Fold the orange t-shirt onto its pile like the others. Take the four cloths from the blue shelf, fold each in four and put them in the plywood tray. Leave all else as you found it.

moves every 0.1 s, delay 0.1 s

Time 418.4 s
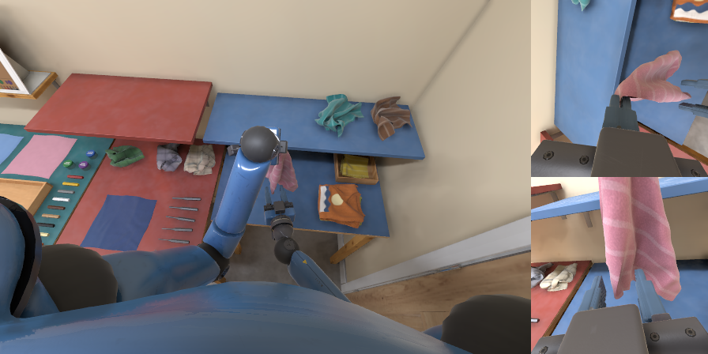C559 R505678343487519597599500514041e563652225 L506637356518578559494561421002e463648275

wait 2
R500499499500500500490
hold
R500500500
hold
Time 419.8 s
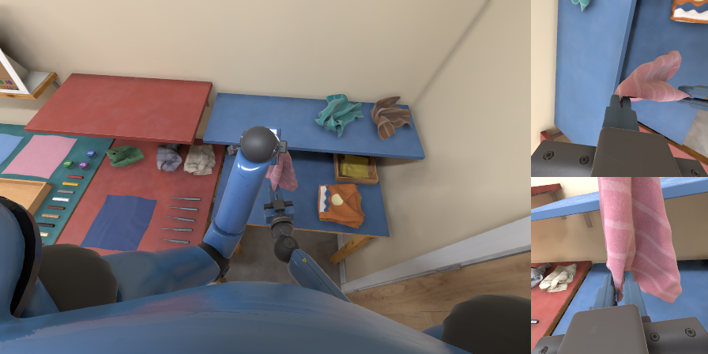C559 R505678344487519597599500514014e562652225 L506637356518578559494561421002e463648275

R500500499500500500494
hold
hold
hold
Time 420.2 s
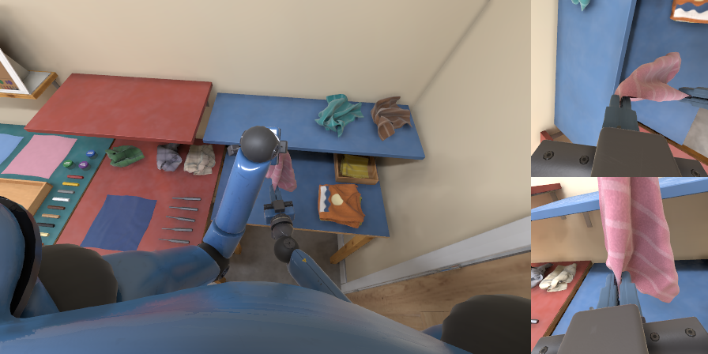C559 R505678344487519597599500514007e562652225 L506637356518578559494561421002e463648275

R500500500500500500495
hold
hold
hold
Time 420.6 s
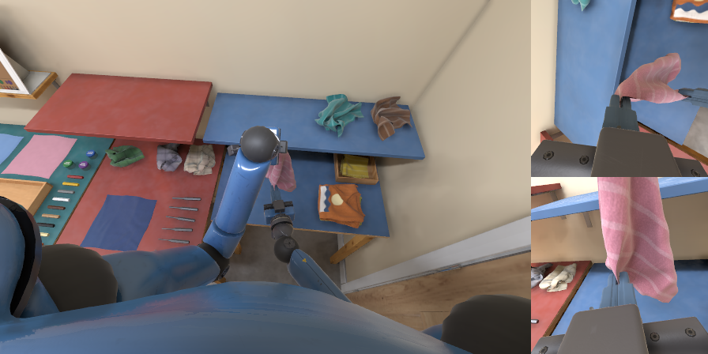C559 R505678344487519597599500514002e562652225 L506637356518578559494561421002e463648275

hold
hold
hold
hold
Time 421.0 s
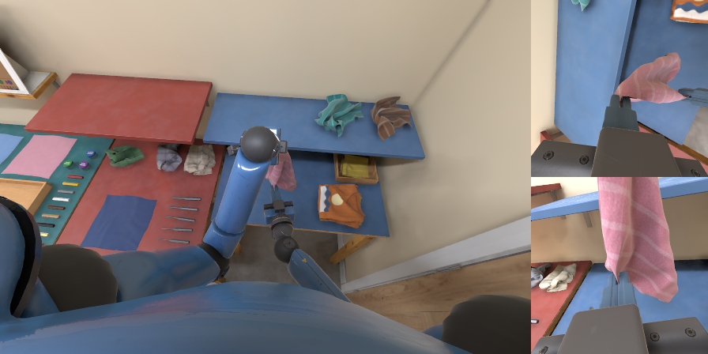C559 R505678344487519597599500514002e562652225 L506637356518578559494561421002e463648275

hold
hold
hold
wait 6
R506500501499501497500 L499499500501499500500
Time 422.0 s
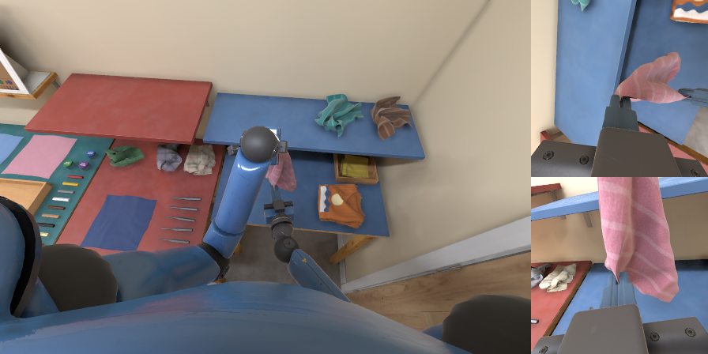C559 R505678344487519597599500514002e562652225 L506637356518578559494561421002e463648275

R512501502498501493500 L497498500
R518500503497500489500 L494497501502499501500
R523499504496500486500 L492497501503499502500
R524496505496500485500 L491496501503498502500
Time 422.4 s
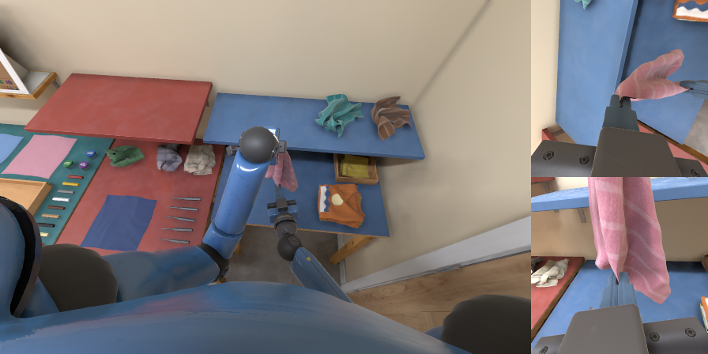C559 R512678345490524596598488513002e562652223 L504636357517577561494563422002e463648274

R521492505497499485500 L490496502503498501500
R517488505499497485500 L489496503503498501500
R514485505500496485500 L488495502503499501500
R510481505501495485500 L489494502503499501500
